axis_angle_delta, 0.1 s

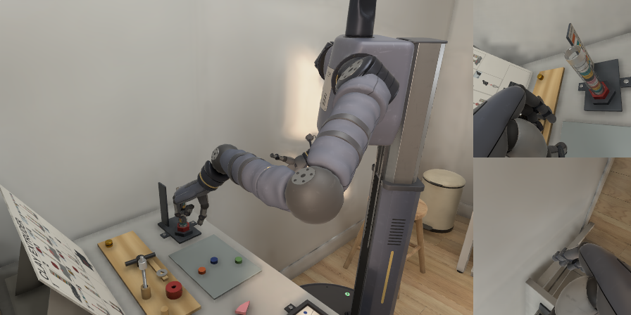R 272 -201 96, 94 32 11, 20 -25 -95, 96, tips 15 -12 123, 21 106 124, 4 106 125, -13 107 122, -28 104 102. L 479 217 118, 0 0 -100, -99 17 0, 18, tips 15 -24 124, 15 -70 126, 6 -43 74, -10 -40 66, -22 -40 59. Base. Camera 279 1027 638, 9 -92 -38, -100 -10 0

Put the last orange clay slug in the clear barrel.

right position: 0.0 0.0 0.0; thumb: 0.0 0.0 0.0
left position: -1.8 3.6 -2.9; rotation: -0.13 0.60 0.79 0.1; gripper: 1.8; thumb: 0.0 0.0 0.0; index: 0.0 0.1 0.0; middle: 0.0 -0.1 -0.1; ring: 0.0 0.0 0.0; little: 0.1 0.1 0.0
base: 0.0 0.0 0.0
